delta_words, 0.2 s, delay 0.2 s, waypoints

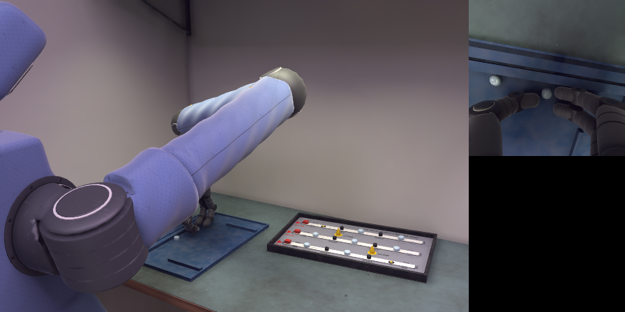R -138 624 1424, 1 100 0, 47 0 89, 23, tips 0 -24 159, 15 22 160, -15 22 160. Base. Camera 635, -1 26 97, 100 3 0

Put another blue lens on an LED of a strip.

R down 1 tipaway 0 close 1t500500500i500500500m500500500 B500500500
